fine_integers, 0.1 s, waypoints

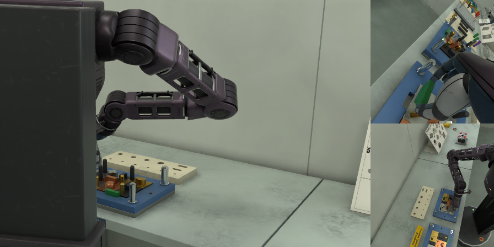R 293 21 919, 0 0 -100, 39 92 0, 25, tips 13 13 104, 13 64 105, 6 37 53, -8 35 48, -18 34 43. Base. Camera -949 -392 1371, 96 11 -25, 13 -99 3
29263,2103,91852,6213,30785,-41,2509,1296,1312,10427,1268,6434,10529,566,3728,5310,-821,3460,4772,-1815,3422,4307,0,0,0

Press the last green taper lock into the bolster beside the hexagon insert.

29108,2164,89531,6195,30786,-10,1005,1392,2772,10155,1476,4948,10244,568,3734,5309,-830,3424,4831,-1788,3426,4306,3,14,2
